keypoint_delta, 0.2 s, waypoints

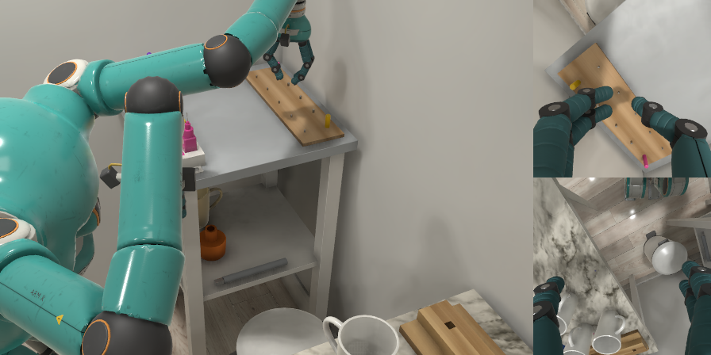R -133 656 705, 0 100 0, 0 0 100, 126, tips 0 -75 146, 12 74 147, -12 74 147. L 62 700 1313, -1 100 -1, -97 -1 25, 20, tips 0 19 146, 12 -18 147, -12 -18 146. Base. Camera 847, 1 60 80, 100 -2 0

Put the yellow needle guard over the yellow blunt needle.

R500500500 L546521500502501509507499495t500500500i500500500m500500500 B500500500
